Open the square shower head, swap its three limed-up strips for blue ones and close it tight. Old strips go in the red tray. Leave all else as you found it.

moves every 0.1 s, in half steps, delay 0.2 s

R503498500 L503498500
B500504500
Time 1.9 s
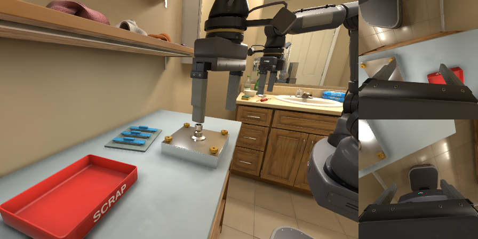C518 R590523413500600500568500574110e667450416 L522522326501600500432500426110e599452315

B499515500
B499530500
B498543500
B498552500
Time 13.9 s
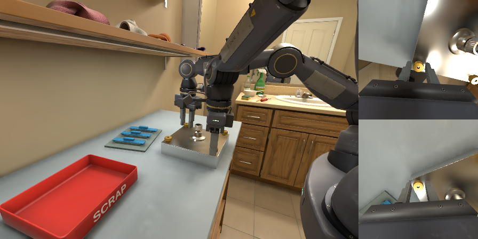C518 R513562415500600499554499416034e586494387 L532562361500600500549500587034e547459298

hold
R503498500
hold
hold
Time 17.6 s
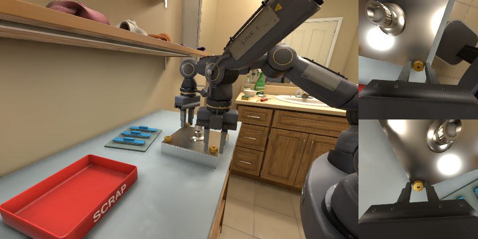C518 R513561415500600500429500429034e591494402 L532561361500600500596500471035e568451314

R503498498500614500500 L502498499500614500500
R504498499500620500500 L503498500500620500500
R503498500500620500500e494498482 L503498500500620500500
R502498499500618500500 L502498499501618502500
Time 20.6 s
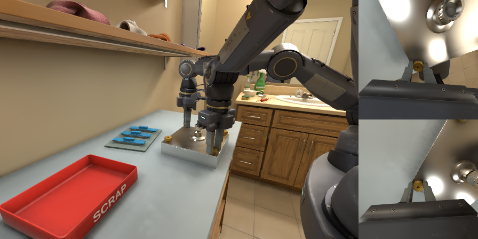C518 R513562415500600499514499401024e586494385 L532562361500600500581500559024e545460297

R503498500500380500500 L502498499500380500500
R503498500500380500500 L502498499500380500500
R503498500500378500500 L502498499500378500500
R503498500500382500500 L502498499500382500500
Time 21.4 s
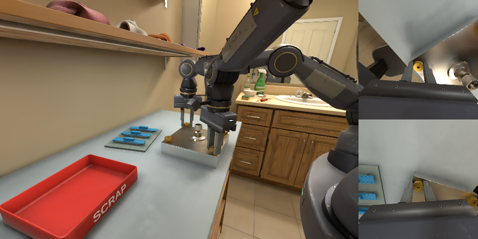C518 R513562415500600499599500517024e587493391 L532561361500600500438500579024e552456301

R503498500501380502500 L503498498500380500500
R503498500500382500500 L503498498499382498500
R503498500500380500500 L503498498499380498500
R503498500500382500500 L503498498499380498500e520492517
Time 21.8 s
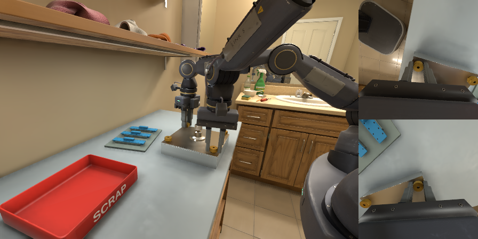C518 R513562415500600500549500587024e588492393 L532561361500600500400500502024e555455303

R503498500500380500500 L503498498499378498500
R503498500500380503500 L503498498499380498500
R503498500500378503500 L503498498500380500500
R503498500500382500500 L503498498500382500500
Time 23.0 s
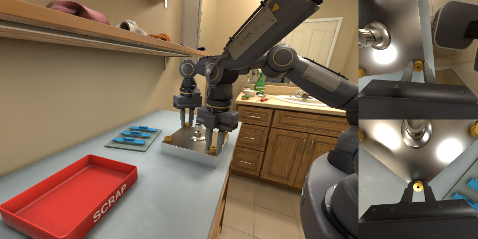C518 R513561415500600500418500443024e590495401 L532561361500600500589500455024e568451314

hold
R504498499500500500500
L502498499
R502498499500508500500 L502498499500510500500
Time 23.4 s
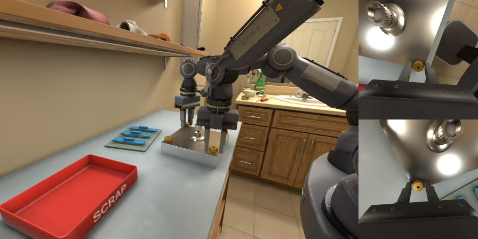C518 R513561415500600500431499428034e591494402 L532561361500600500596500474034e569451314

R502498499500550500500 L502498499500550500500
R502498499500594500500 L502498499500594500500
R503498498500616500500e494496482 L502498499500616500500
R504498499500618500500 L503498500500618500500
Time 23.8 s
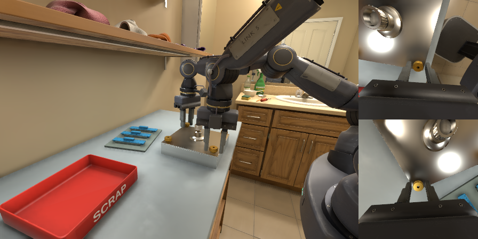C518 R513561415500600500415500448034e590494401 L532561361500600500586500449034e567452312

R503498500500618500500 L503498500500618500500
R503498500500620500500 L503498500500618500500
R503498500500620500500 L502498499500618500500
R502498499500620500500 L502500499501620502500
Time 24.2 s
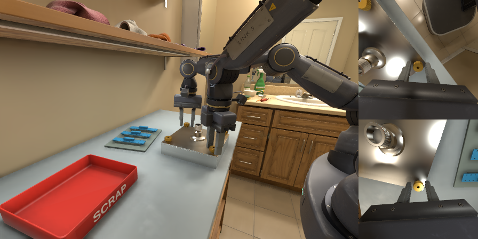C518 R513561415500600500406500533034e590493398 L532561361500600500516500401034e562453308

R502500499500618500500 L503500500501618502500
R504500499500620500500 L503498500500620500500
R504498499500618500500 L503498500500620500500
R502498499500618500500 L502498499500620500500
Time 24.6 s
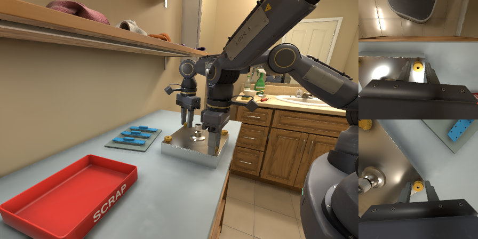C518 R513561415500600500467500595034e589492395 L532561361500600500432500426034e558454305

R502498499500620500500 L503498498498620501500
R503498500500620500500 L503498500500618503500
R503498500498622501500 L503498500500620500500
R504500499498620501500 L503500500500620500500
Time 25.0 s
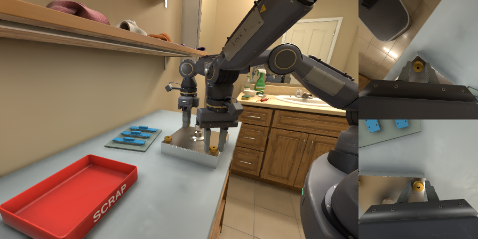C518 R513561415500600500552500585034e588492392 L532561361500600500400500506034e555455302

R504498499500618500500 L503500500500618500500
R503498500500620500500 L503498500500620500500
R503498500500620500500 L502498499500620500500
R503498500500618500500 L502498499501618502500
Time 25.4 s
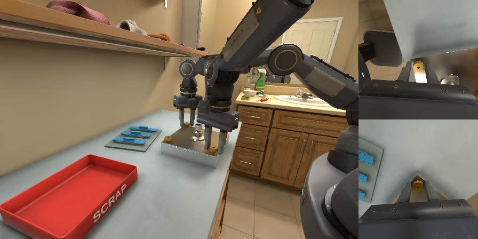C518 R513561415500600500599500511034e587492390 L532561361500600500443501582034e551457300

R502498499500620500500 L503498500501620502500
R502498499500622500485 L503498500500622500485
R503500500500618500500 L503500500500618500500
R503498500500612500500e494506485 L502500499500612500500
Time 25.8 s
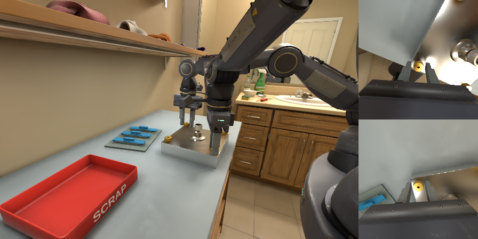C518 R513561415500600500571500430034e586493387 L532561361500600500528500596034e548459298

R503498500500572500500 L503498500500572500500
L503498500
hold
hold
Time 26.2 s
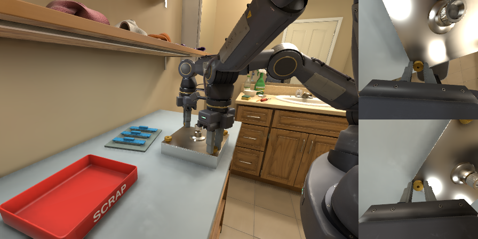C518 R513561415500600500514500401025e586494385 L532561361500600500581500559025e546460297

L503498500500500500495
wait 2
R504500499500452500500 L503498500500450500500
R504500499500402500500 L503498500500400500500
R504500499498380501500 L503498500500380500500
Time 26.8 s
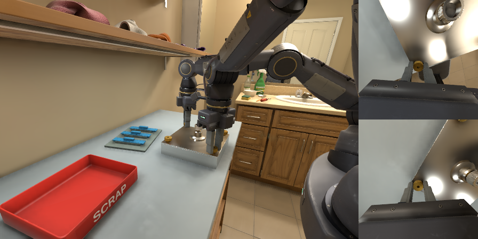C518 R513561415500600500527500404024e586494386 L532561361501600500572500570024e546459297

R503500500498378501500 L503498500500380500500
R503500500500380500500 L502498499500382500500
R503500500500382500500 L502498499500382500500
R503500500500382500500 L502498499500380500500
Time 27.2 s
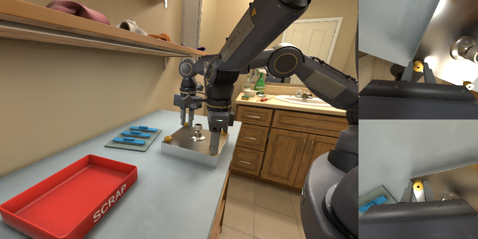C518 R513561415500600500592500462024e587493388 L532561361500600500490500600024e550457299

R503500500500380500500 L502498499500380500500
R503500500498380501500 L502498499500382500500
R503500500498380501500 L502498499500380500500
R501500502501380502500 L503498498499378498500
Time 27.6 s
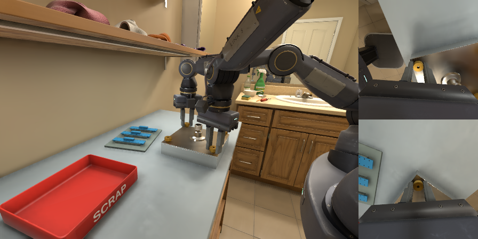C518 R514561415500600500588500547024e588492391 L532561361500600500417500555024e553456301

R501500502501380502500 L503498498499380498500
R501500502501382502500 L503498498499382498500
R501500502500380500500 L503498498499382498500
R502500499500380500500 L503498498499380498500
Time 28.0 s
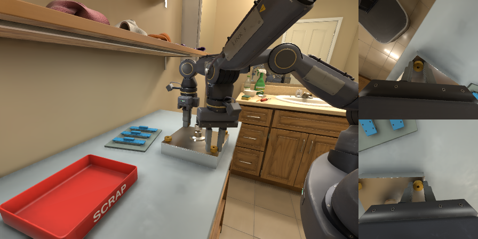C518 R514561415500600500518500598024e589492394 L532561361500600500405500469024e556454304

R502500499500382503500 L503498498500380500500
R502500499500382503500 L503498498500382500500
R502500499500378500500e500508507 L504498499500380500500
R502500499500380500500 L504498499499380498500
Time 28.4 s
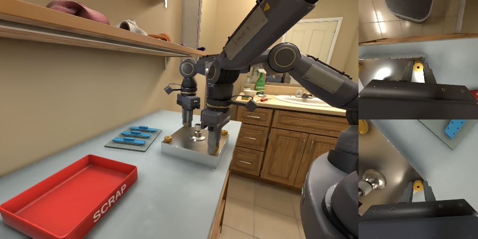C518 R514561415500600500434500575024e590492397 L532561361500600500465500406024e560453307

R502500499500382500500 L504498499500382497500
R502500499498380501500 L504498499500382500500
R502500499498382501500 L504498499500382500500
R502500499500382500500 L504498499500382500500
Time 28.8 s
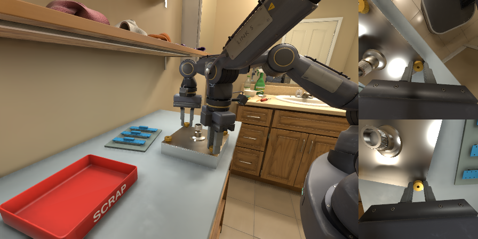C518 R513561415500600500400500495024e590493399 L532561361500600500552500414024e564452310

R502500499501390502510 L503498500500390500510
R503500498500430503500 L503498500500430500500
R503500498498474501500 L503498500500474500500
hold
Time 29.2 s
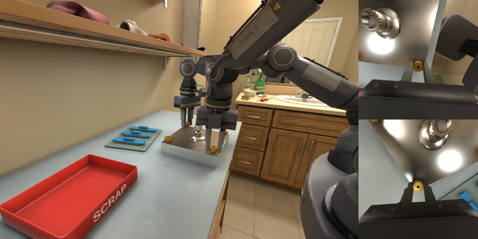C518 R513561415499600500430500428024e591494401 L532561361500600500596500473034e568451313

R503498500500500500500
hold
R502498499500508500500 L502498499500508500500
R502498499500550500500 L502500499500550500500
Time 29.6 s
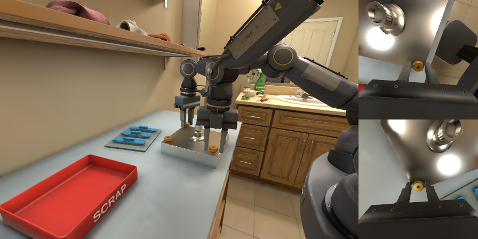C518 R514561415500600500430500428034e591494402 L532561361500600500596500473034e568451314

R502498499500594500500 L502500499500594500500
R503498500500614500500 L502498499500614500500
R503498500500618500500 L503498500501618502500
R504498499500620500500 L503498500501618502500
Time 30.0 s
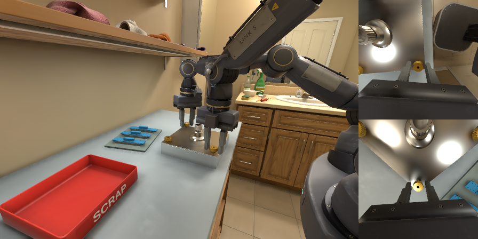C518 R513561415500600500402500478034e590493400 L532561361500600499565499424034e565452311

R503498498500620500500 L502498499500620500500
R502498499500618500500 L502498499500618500500
R503498500500618500500 L503500500500618500500
R503498500500618500500 L504500499498618501500
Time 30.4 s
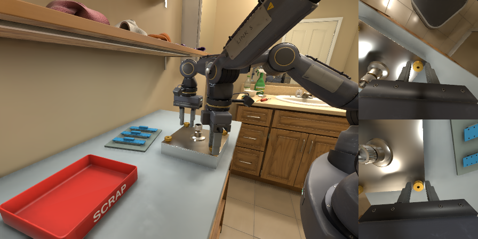C518 R513561415500600500422500563034e590492397 L532561361500600500482500402034e560453307

R503498500500620500500 L503498500498620501500
R503500500499622498500 L503498500500622500500
R504500499499620498500 L502498499500620500500
R503498498500622500500e493502480 L502498499500620500500
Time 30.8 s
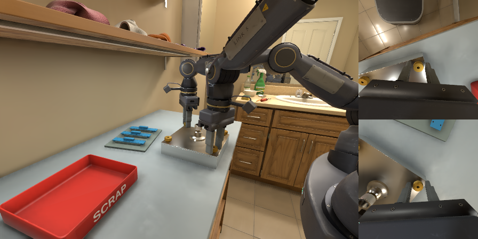C518 R513561415500600500499500600034e589492395 L532561361500600500412500452034e557454304

R502498499500618500500 L503498500500618500500
R503500500500618500500 L503498500501618502500
R503498500500620500500 L503498500501620502500
R502496499500620500500 L502498499500620500500
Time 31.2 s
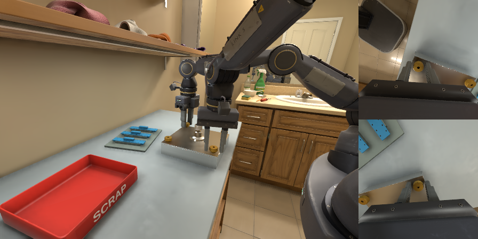C518 R513561415500600500578500562034e588493391 L532561361500600500408500539034e554456302

R503498500500618500500 L502500499500618500500
R503500500500618500500 L503500500500618500500
R504498499500620500500 L503498500500620500500
R503498500500618500500 L503498500501618502500
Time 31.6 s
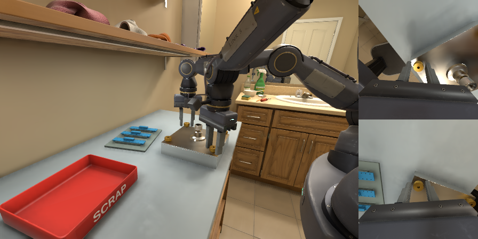C518 R513561415500600500597500478034e587493389 L532561361501600500473500596034e550457299

R503498500500622500485 L503500500501622502485
R503500500500618500500 L503500500500618500500
R502498499500612500500 L502498499500612500500
R503498498500570500500 L503498500500570500500
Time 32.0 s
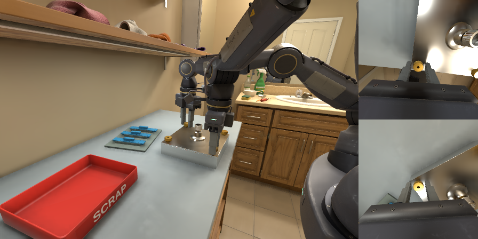C518 R513561415500600500544500410034e586493387 L532561361500600500558500581034e547459297

hold
R503498500500504500500 L503498500501504502500
L503498500501500502494
R503498500500500500494
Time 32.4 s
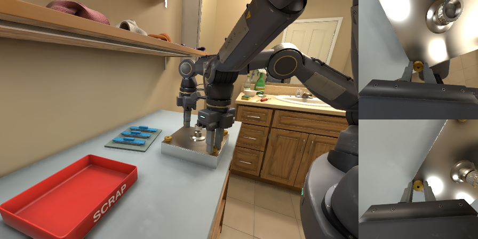C518 R513561415500600500514500401025e586494386 L532561361500600500581500559024e546460296

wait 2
R503498500500450500500 L503498500500450500500
R504498499501400502500 L503498500500400500500
R503498500501382502500 L503498500500382500500
R503498500500380500500 L503498500500380500500
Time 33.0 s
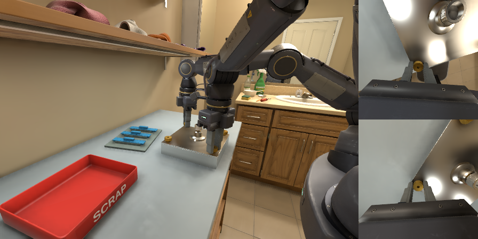C518 R513561415500600500538500408024e586493387 L532561361500600500563500578024e547459297

R503498500500382500500 L503498500499382498500
R503498500500380500500e500502507 L502498499499380498500
R503498500500380500500 L502498499500382500500
R503498500500382500500 L502498499500382500500
